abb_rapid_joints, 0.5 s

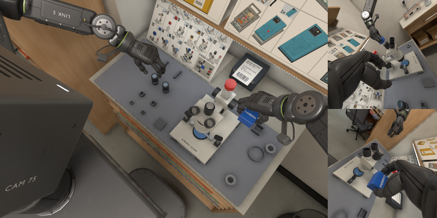R joints 105 47 -122 101 130 -41 -61, 485 -128 262, 4 0 -100, -1 100 0, 39, tips 12 14 104, 20 65 105, 6 65 105, -9 35 47, -18 35 43. L joints 124 75 -146 126 -54 22 126, 402 189 270, 10 -23 -97, -36 90 -25, 40, tips 13 -13 104, 20 -66 105, 5 -65 105, -8 -34 55, -18 -33 50. Torso joints 846. Base. Camera 144 -141 883, 28 32 -91, 68 -73 -5
T_ROB_R: MoveAbsJ [104.8,46.5,-122.2,101.4,129.9,-41.0,-61.1], vmax, fine, tool0;
T_ROB_R: g_MoveTo 38.7;
T_ROB_R: Set_thumb [12.3,14.1,104.2];
T_ROB_R: Set_index [19.8,65.2,105.2];
T_ROB_R: Set_middle [5.9,65.5,104.8];
T_ROB_R: Set_ring [-8.5,35.4,47.0];
T_ROB_R: Set_little [-18.3,34.7,42.6];
T_ROB_L: MoveAbsJ [123.6,75.0,-146.1,126.4,-53.6,21.8,125.7], vmax, fine, tool0;
T_ROB_L: g_MoveTo 40.4;
T_ROB_L: Set_thumb [13.2,-12.5,104.0];
T_ROB_L: Set_index [20.4,-65.6,105.3];
T_ROB_L: Set_middle [4.8,-65.5,105.1];
T_ROB_L: Set_ring [-8.3,-33.8,55.2];
T_ROB_L: Set_little [-17.8,-32.7,50.0];
Set_torso [845.7];
Set_base [0.0,0.0,0.0];

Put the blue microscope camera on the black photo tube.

T_ROB_R: MoveAbsJ [116.0,36.8,-124.0,113.1,124.7,-32.4,-38.3], vmax, fine, tool0;
T_ROB_R: g_MoveTo 24.0;
T_ROB_R: Set_thumb [13.8,34.9,99.2];
T_ROB_R: Set_index [18.7,53.8,103.1];
T_ROB_R: Set_middle [5.4,54.7,101.9];
T_ROB_R: Set_ring [-8.8,34.9,47.7];
T_ROB_R: Set_little [-18.0,34.9,42.3];
T_ROB_L: MoveAbsJ [123.4,75.0,-146.1,126.3,-53.6,21.6,125.6], vmax, fine, tool0;
T_ROB_L: g_MoveTo 41.0;
T_ROB_L: Set_thumb [13.0,-12.6,104.0];
T_ROB_L: Set_index [21.2,-65.8,105.3];
T_ROB_L: Set_middle [4.9,-65.5,105.1];
T_ROB_L: Set_little [-17.5,-32.6,50.1];
Set_torso [846.5];
